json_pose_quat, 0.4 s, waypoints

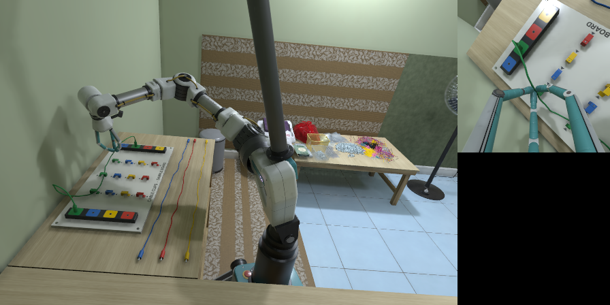R 658 -475 76, -14 -32 -94, 7 94 -33, 2, tips 0 -6 201, 9 6 201, -5 3 202. Base. Camera 466 718 732, -25 -83 -49, -97 24 8
{"arm": {"position": [0.658, -0.475, 0.076], "rotation": [0.064, -0.046, -0.983, 0.166], "gripper": 0.002, "thumb": [0.000, -0.006, 0.201], "index": [0.009, 0.006, 0.201], "middle": [-0.005, 0.003, 0.202]}, "base": [0.000, 0.000, 0.000]}

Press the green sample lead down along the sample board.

{"arm": {"gripper": 0.005, "thumb": [0.000, 0.007, 0.196], "index": [-0.005, -0.003, 0.195], "middle": [0.011, -0.006, 0.195]}}
